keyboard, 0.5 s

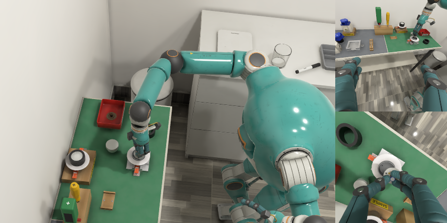R -18 1423 921, 0 100 -1, 49 -1 -87, 1, tips 0 -10 145, 12 7 146, -12 9 147. L 301 1271 569, -76 58 30, 33 -5 94, 126, tips 0 75 145, 12 -74 147, -12 -74 147. Base. Camera 2305, 5 79 62, 100 -6 0

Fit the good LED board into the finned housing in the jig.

R> a2 w13 e2 x1
